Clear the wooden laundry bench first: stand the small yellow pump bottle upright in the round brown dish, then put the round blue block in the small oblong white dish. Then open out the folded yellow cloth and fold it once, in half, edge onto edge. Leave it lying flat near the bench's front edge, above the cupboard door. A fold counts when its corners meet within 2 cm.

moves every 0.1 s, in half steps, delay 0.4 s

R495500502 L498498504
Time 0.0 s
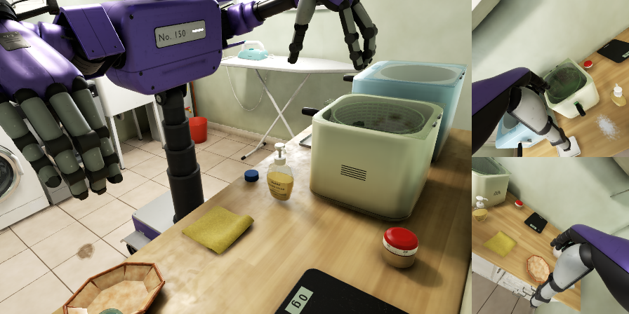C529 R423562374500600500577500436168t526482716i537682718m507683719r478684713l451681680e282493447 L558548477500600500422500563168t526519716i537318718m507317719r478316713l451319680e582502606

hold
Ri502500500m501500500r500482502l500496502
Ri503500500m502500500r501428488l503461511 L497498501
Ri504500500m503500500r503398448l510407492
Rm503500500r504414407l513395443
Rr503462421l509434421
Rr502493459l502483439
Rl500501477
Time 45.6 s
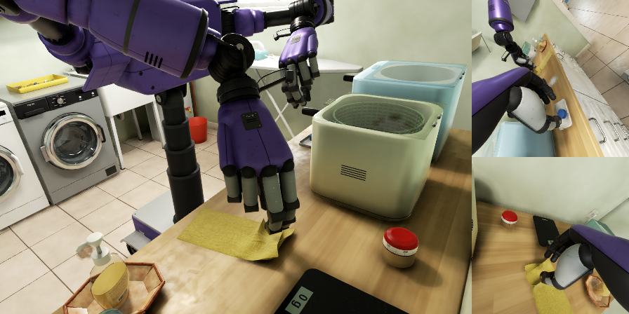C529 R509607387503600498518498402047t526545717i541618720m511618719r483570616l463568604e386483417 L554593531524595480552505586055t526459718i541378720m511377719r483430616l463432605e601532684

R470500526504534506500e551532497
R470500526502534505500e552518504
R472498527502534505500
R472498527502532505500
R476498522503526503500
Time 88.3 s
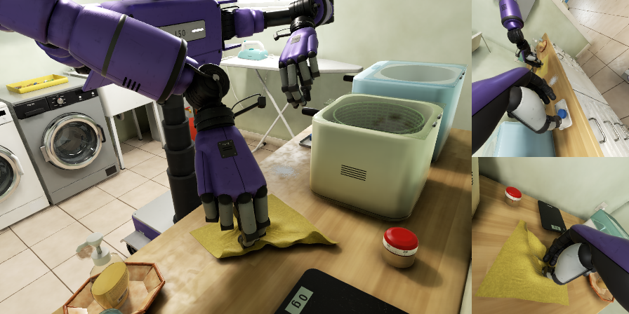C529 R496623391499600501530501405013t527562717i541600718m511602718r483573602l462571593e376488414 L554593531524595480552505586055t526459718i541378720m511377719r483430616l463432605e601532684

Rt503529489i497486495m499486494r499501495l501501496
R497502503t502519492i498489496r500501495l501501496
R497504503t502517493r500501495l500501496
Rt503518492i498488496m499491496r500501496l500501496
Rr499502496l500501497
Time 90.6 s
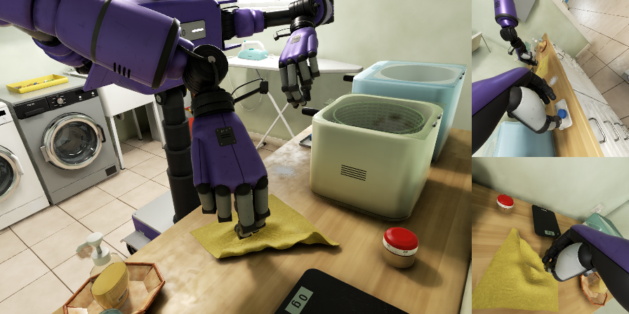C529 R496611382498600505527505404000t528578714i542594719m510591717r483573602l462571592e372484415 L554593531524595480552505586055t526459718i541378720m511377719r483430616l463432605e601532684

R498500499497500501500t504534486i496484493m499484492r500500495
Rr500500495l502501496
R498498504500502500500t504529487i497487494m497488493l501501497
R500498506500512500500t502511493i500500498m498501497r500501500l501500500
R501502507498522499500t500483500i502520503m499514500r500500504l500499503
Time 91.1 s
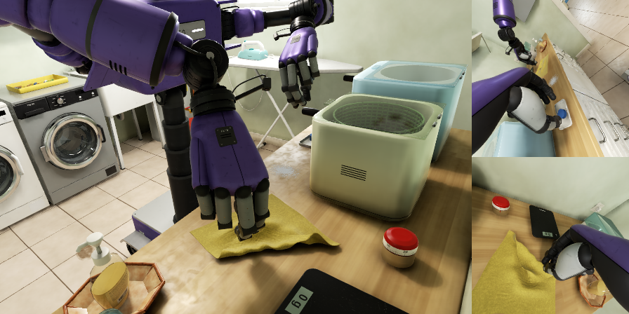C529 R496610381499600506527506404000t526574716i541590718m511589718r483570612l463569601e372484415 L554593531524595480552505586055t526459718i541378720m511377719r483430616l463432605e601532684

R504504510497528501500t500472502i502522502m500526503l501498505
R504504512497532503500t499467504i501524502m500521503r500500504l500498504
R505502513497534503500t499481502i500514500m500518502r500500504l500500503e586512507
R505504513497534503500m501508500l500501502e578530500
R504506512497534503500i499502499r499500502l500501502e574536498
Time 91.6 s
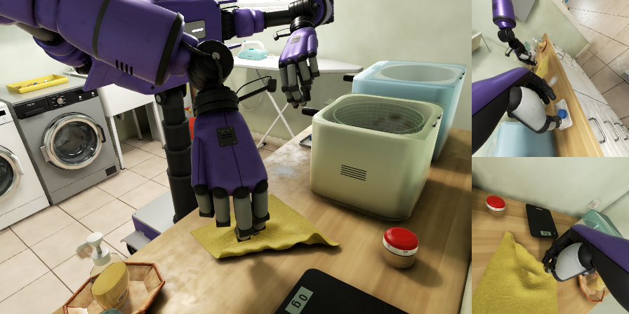C529 R496611381499600506518506402000t527575713i541595718m510593716r483571610l463569599e375483416 L554593531524595480552505586055t526459718i541378720m511377719r483430616l463432605e601531684

R504508512499534502500e576530503
R505506513499532502500t500501500e581524509
R505506513498532504500e578534506
R505506513497534501500i500499500m500499500e569556496
R504510512499532502500e558572489
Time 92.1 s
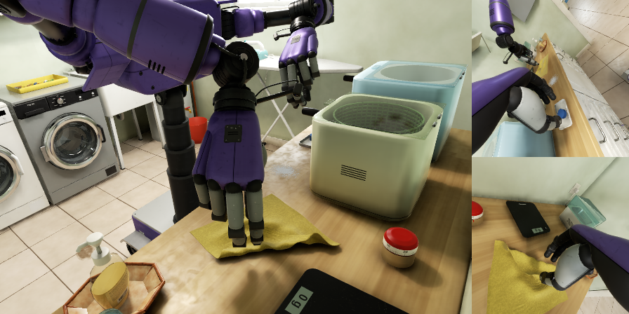C529 R498613384500600503485503401050t526543717i542620720m511620719r483570615l463568604e389485417 L554593531524595480552505586055t526459718i541378720m511377719r483430616l463432605e601532684

R501524509499524502500e548576487
R500536506499514502500e543570490
R498538504500506500500e537556494
R497532501e528542496
R497514501e522530498
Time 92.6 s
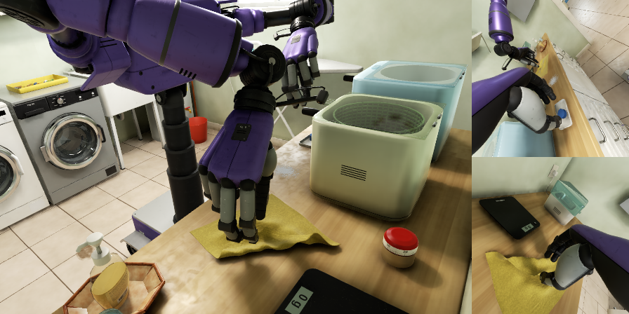C529 R500614387500600500453501412049t526544717i542619719m511619719r482570616l463568604e401493417 L554593531524595480552505586055t526459718i541378720m511377719r483430616l463432605e601532684

hold
hold
hold
R497500501
R497502501
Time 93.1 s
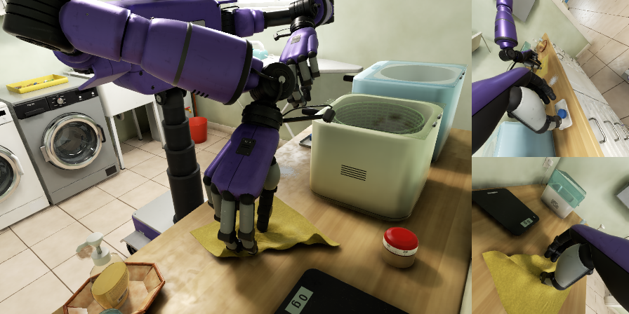C529 R500623387500600500447500415048t526544717i542618719m511619719r482570616l463568604e405502415 L554593531524595480552505586055t526459718i541378720m511377719r483430616l463432605e601532684

R497504501i500501500
R499506502
hold
hold
hold
Rt501508500i500492500m500491500
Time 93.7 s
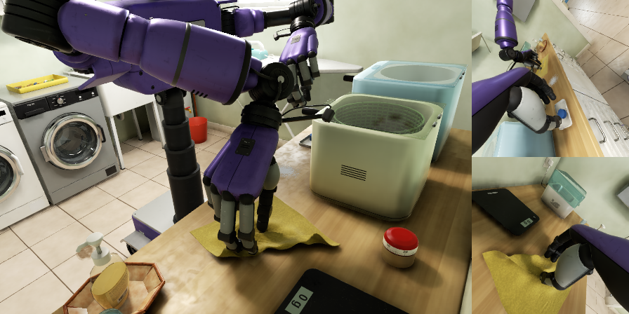C529 R500623387500600500447500415048t526544717i541618719m511619719r482570616l463568604e404502415 L554593531524595480552505586055t526459718i541378720m511377719r483430616l463432605e601531684

R497504501503500499500t501511500i500489500m500489500
Rt501500500i500501500m501500500
R497504503503500499500t501508498i499496499m500497499r500501497l501500497
Rt501517496i499493498m500493497r500500495l501501495
R497504501t502524495i499488498m499489497r500500495
R497504501t501516496r500500495l501501496
Rt500508498i499494499m500495499r500501495l501501496
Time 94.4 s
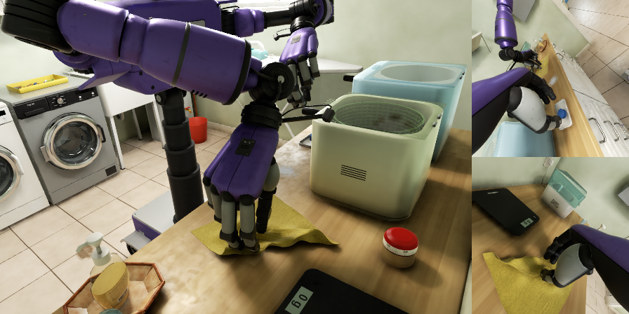C529 R500623387500600501447501415033t527552717i541611719m511610719r482570616l463568604e404502415 L554593531524595480552505586055t526459718i541378720m511377719r483430616l463432605e601532684

R498502504r500501495l501501496
Rt499500501i500498500r500501495l501501496
Rt499496502i501500501m500500501r500501495l500501496
Rt499494502i501501501m500501502r500501495l500501496
Rt499492503i501503502m500502503r500501495l500501496
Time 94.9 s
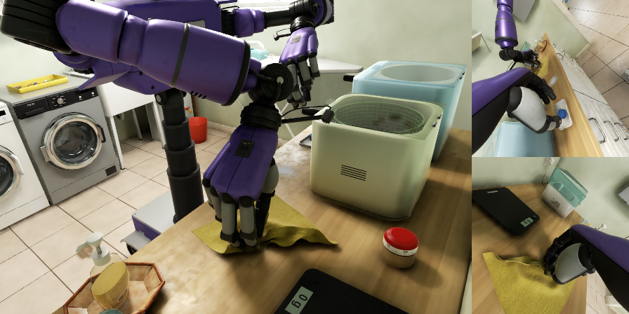C529 R500623387500600501447501415002t528573712i540601717m510601715r483571608l463570598e404503414 L554593531524595480552505586055t526459718i541378720m511377719r483430616l463432605e601532684

Ri500502501r499502497l500501497
Rt500495502r499503498
Ri501502501r499502501l501500501
Rt500497501r500500504l501499504
Rt500497501r500499505l501498505
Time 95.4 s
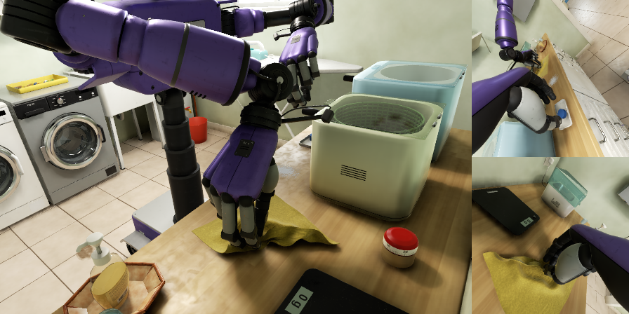C529 R500623387500600501447501415006t527568714i541600717m511600717r483572601l462572591e404503414 L554593531524595480552505586055t526459718i541378720m511377719r483430616l463432605e601531684

Rt500497501r500499506l501498505
Rt500499501i500501501m500501501r500499505l501498505
Rt501510497i499496499m500496499l501499503
R499506502t502522492i498490497m500490496r500500499l501500500
Rt503532488i497485495m499485494r500501495l501501496
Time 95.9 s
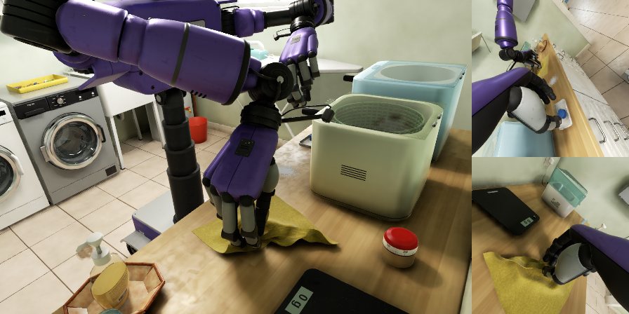C529 R500623387500600501447501415010t527564716i541600718m511600718r483573603l462571593e404503414 L554593531524595480552505586055t526459718i541378720m511377719r483430616l463432605e601532684

R498504504t503524491i498488496
Rr500501495l501501496
Rt502521492i499490497m500488495r499501495l500501496
R497506501t502521491i498489496l500501497
Rt502522491m499487495r499502497l500502498
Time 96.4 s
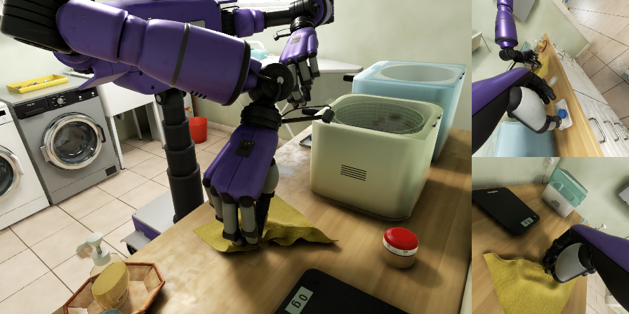C529 R500623387500600501447501415000t528576713i540595717m511595716r483572606l462570596e404503414 L554593531524595480552505586055t526459718i541378720m511377719r483430616l463432605e601532684

Ri498488496l500502499
Rt502523491
Rm500488494r500501499
R498506504t502524490i497488495m500488494
Rt502525490i497487495m500487494
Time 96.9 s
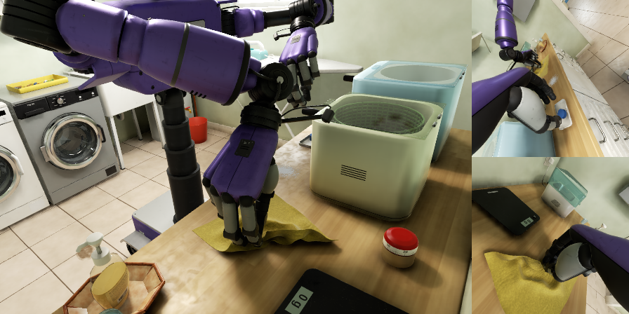C529 R500623387501600501447501415000t528577713i540593717m511594717r482574599l462572590e404503414 L554593531524595480552505586055t526459718i541378720m511377719r483430616l463432605e601531684

hold
hold
hold
R496486498t502525489i497486495m498486493
R496470494500498500500
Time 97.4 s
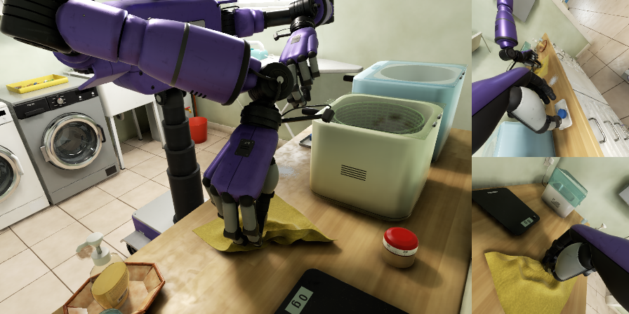C529 R500623387501600501447501415000t528577714i541593718m511593717r482575598l461574589e404503414 L554593531524595480552505586055t526459718i541378720m511377719r483430616l463432605e601532684

R498456484500490500500
R498450473503480499500i497485494
R497458464507472499500t502524490l501500499
R496472462508470497500t498492504i500499501m501504504r500495517l502495515
R497486475504480495500t498494504i500498501m501502504
Rt498496502i499499500m501503502l501497512
